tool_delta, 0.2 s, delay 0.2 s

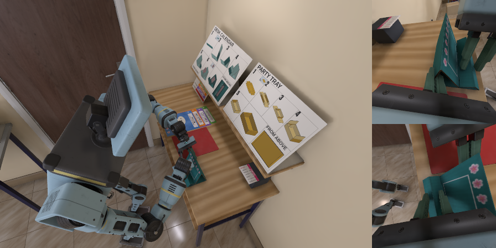R -15 1071 602, 0 89 45, 92 -18 36, 25. L 51 1058 666, 49 59 -64, -87 35 -34, 2. Base. Camera 1106, 0 75 66, 100 0 0

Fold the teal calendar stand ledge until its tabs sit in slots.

R498495501495499498499 L500501500499500500498 B500500500
